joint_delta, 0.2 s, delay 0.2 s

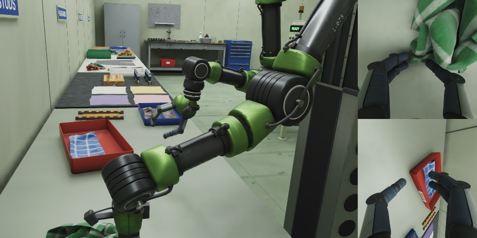R joints -14 -19 123 -2 -98 18, 438 -171 976, 71 -7 -70, 69 -6 72, 46, tips 0 -32 146, 12 31 147, -12 31 147. L joints 15 26 49 39 -90 67, 581 277 837, 0 -2 -100, -5 -100 2, 34, tips 0 25 146, 12 -26 147, -12 -26 147. Torso joints 762. Base. Camera 619 836 1316, -22 -93 -29, -97 22 4

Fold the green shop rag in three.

R500500500500499500501t500500500i500500500m500500500 L488489516493510514484t500491500i500507500m500507500 B500500500
